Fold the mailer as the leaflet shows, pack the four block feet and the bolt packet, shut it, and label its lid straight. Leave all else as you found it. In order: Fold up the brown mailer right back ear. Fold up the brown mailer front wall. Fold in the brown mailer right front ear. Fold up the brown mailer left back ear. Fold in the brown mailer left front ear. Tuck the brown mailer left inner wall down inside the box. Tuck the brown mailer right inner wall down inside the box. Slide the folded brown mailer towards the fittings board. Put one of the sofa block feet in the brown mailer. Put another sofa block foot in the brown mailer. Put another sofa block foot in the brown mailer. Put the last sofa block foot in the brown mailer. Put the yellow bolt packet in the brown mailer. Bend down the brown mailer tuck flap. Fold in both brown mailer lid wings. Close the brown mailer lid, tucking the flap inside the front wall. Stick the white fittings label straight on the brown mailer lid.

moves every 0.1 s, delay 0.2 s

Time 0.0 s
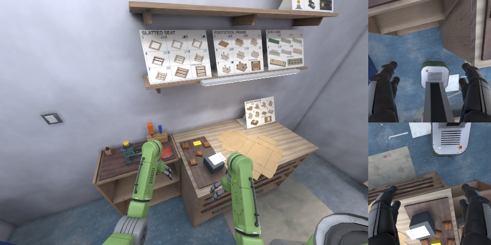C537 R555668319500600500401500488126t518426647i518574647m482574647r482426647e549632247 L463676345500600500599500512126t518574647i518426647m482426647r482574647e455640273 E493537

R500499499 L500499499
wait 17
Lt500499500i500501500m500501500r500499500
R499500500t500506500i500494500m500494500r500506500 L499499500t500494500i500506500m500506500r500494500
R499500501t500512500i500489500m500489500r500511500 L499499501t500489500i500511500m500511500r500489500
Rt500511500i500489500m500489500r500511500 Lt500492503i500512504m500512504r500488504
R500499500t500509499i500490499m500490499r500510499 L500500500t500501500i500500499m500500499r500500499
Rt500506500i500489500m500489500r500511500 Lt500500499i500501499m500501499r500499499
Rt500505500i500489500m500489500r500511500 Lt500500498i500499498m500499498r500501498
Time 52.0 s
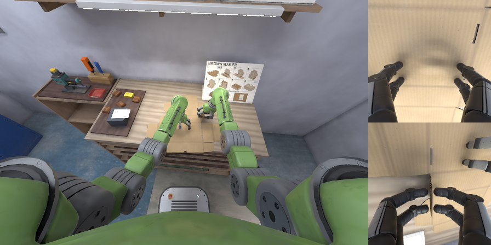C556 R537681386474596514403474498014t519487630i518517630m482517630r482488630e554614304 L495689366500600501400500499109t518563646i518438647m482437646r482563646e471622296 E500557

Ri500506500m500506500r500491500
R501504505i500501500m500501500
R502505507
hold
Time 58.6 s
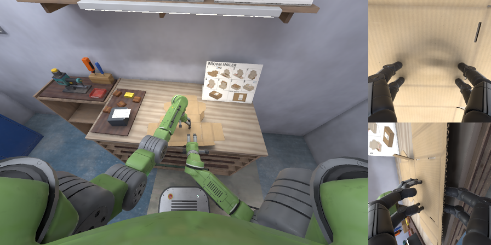C556 R513677335499560580501580440047t519470630i518533631m482533631r482470630e569634234 L495689369500600501400500499112t519564646i518437646m482437646r482565645e472621301 E500557

R516501538485500500500i500494499m500494499
R519509540482500500500
R520516538481500500500m500496500
R519520531481500499500
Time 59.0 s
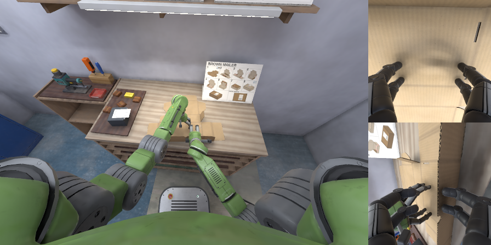C556 R517673347499569573500573431044t519470630i518529630m482530630r482470630e559634240 L495689369500600501400500498112t519564646i518436646m482437646r482564645e472621301 E500557

R516520523481499499500
R510518516483499500500i500501500m500500501
R506515512486501500500i500502501m500501502
R507507506490503501500i500503503m500502503
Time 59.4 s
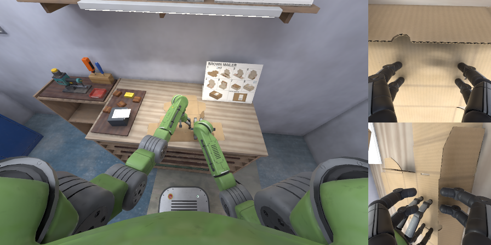C556 R525679358499586552501552414040t519470630i518526629m482526629r482470630e551633258 L495689369500600501400500498112t519564646i518436646m482437646r482564645e472621301 E500557

R510497497494505502500
R511490484497506502500i500503503m500502503e506499475
R510484474497507503500i500501501m500502502e508498468
R510482479489510508500
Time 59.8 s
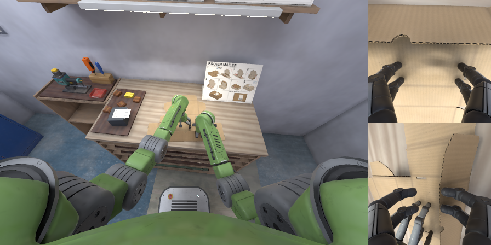C556 R527678358499592539497538408043t519470630i518529630m482528630r482470630e550631264 L496689369500600501400500498112t519564646i518436646m482437646r482564645e472621301 E500557

R511482490480513513500i500500499
R512484495476515515500m500500499 L500525500
R512487496477516515500
R512494493479518516500 L499526500
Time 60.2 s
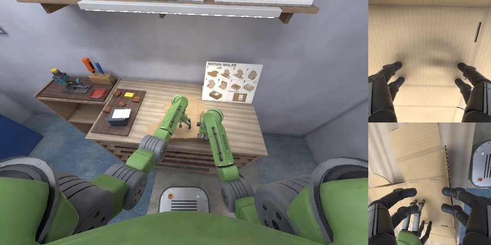C556 R531669348493597525479523405044t519470630i518530631m482530632r482470630e551627263 L495689369500600501400500498112t519564646i518436646m482437646r482565645e472621301 E500557

R511501491481519518500
R511505491482520518500 L499525500
R511505491482520518500
R511505491483520518500
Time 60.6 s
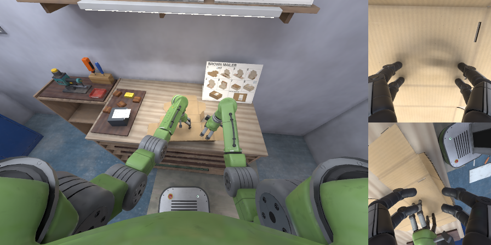C556 R536665342472596500453486413044t519470630i518530631m482530631r482470630e554618271 L495689369500600501400500498112t519564646i518437646m482437646r482565645e472621301 E500557

R511506491483521517500e507495487
R510507492483521516500e505497486
R509507493483521516500e504499484
R507508494483521516500e502501483 Le494513484
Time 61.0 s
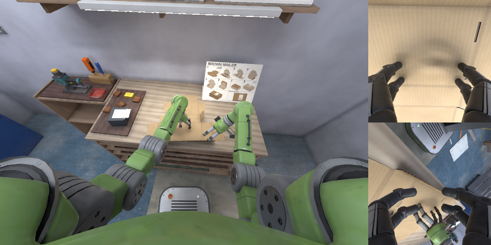C556 R539665336446583490437452439044t519470630i518530631m482530631r482470630e558615272 L495689369500600501400500498112t519564646i518437646m482437646r482565645e472621301 E500557

R505510495483521515500
R503510497484520514500
R503509497486518512500
R503507499490512508500
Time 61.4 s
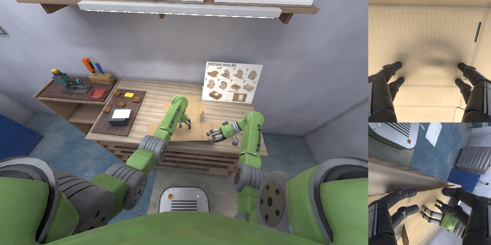C556 R541666331425565492438426476044t519470630i518530631m482530631r482470630e561616270 L495690369500600501400500498112t519564646i518437646m482437646r482565645e472621301 E500557

R502505502495506504500
hold
hold
hold
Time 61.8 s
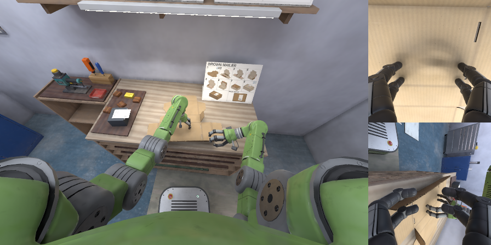C556 R542667329416555499445416499044t519470630i518530631m482530631r482470630e562616268 L495690369500600501400500498112t519564646i518437646m482437646r482565645e472621301 E500557

hold
hold
R502506505
hold
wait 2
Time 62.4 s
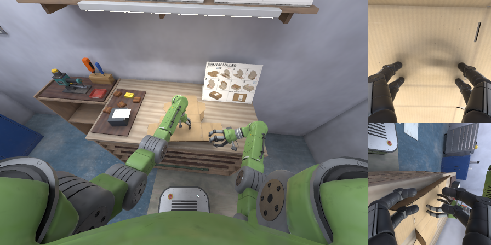C556 R542667329416555499446416499044t519470630i518530631m482530631r482470630e562616268 L495690369500600501400500498112t519564646i518437646m482437646r482565645e472621301 E500557

R502513500499499499500
R503522496499499498500
R502529501
R501532509
R499523523500500500500
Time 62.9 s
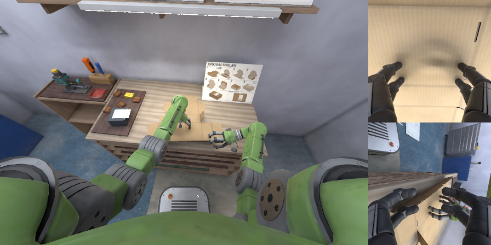C556 R542671327417556498444417499044t519470630i518530631m482530631r482470630e562618267 L495690369500600501400500498112t519564646i518437646m482437646r482565645e472621301 E500557

R497511536
R496505541
R494505540
R487505533
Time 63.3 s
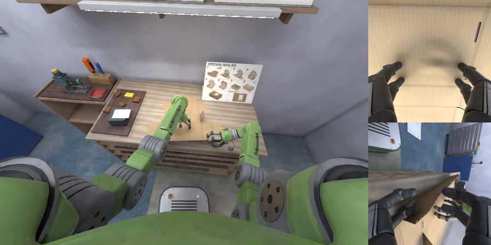C556 R541679335417555498445417499044t519470630i518530631m482530631r482470630e565622275 L495690369500600501400500498112t519564646i518436646m482437646r482565645e472621301 E500557

R480505525
R477505520
R476504519
R473505513r500500501
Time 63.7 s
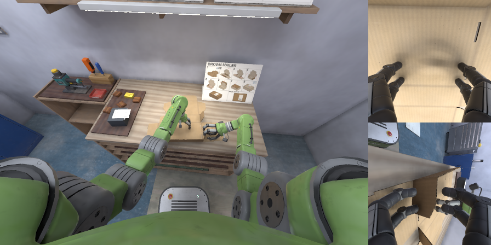C556 R535679347417556497444417499044t519470630i518530631m482530631r482470630e565621285 L495690369500600501400500498112t519564646i518436646m482437646r482565645e472621300 E500557

R470505507
R472505501
R481504500
R510505505
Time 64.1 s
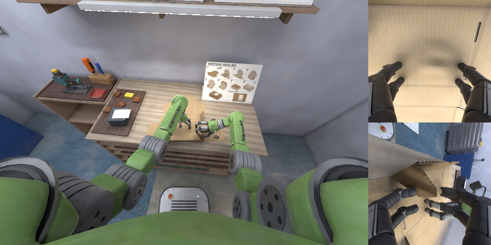C556 R522679351417556498444417499044t519470630i518530631m482530631r482470631e560622285 L495690369500600501400500498112t519564646i518436646m482437646r482565645e472621300 E500557

R536505511
R530506510
R511506506
hold
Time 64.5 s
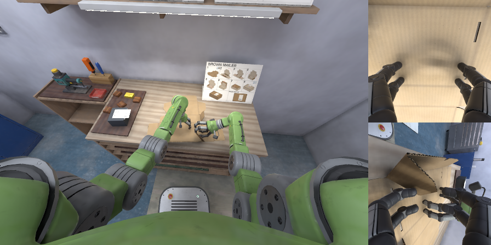C556 R525679351417556498444417499044t519470630i518530631m482530631r482470631e562622286 L495690369500600501400500498112t519564646i518436646m482437646r482564645e472621301 E500557

hold
hold
hold
hold
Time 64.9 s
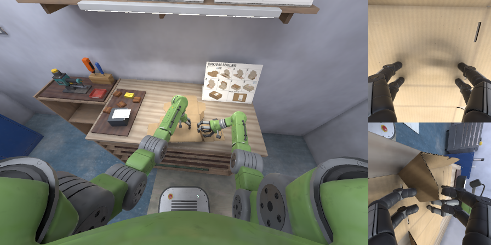C556 R527679352417556498444417499044t519470630i518530631m482530631r482470631e563621287 L495690369500600501400500498112t519564646i518436646m482437646r482565645e472621301 E500557

R497506526500500489500t500501501 L500513500t499489502i500514503m500514502r500485503
R493507546500500477500 L500500500t499476502i500532502m500532502r500466502
R490507543500500473500 L500488501498500500500t500464500i500551497m500551497r500449497
R487509527500501472500 L497480503t500467496i500549491m500548491r500451491
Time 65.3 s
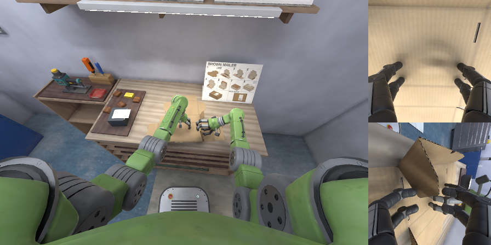C556 R526679357424565498435424498044t519470631i518530631m482530631r482470631e562621288 L495689368500600500400500498103t519559647i518440647m482441647r482560647e471621299 E500557

R486509512501500471500t500499499r500500499 L481485509500500498500t500474493i500535487m500535487r500465487
R489508503502500476500 L473496512500500497500t500527501i500478498m500478498r500522498
L484501509t500529503i500473495m500473495r500527495
R500505502500501497500 Lt500519502i500480491m500481491r500519491
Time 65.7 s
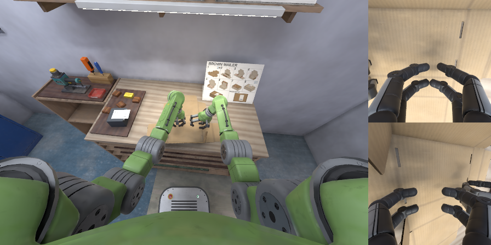C557 R521683365456590498410456498044t519470631i518530631m482530631r482470631e553616293 L489683368502600499400502498010t519520643i518494638m482493639r482507639e470620296 E500557

Lt500494493i500498490m500498490r500502490
R502504504 Lt500488490i500506495m500506495r500494495
Lt500489487i500507498m500507498r500493498
Lt500489489
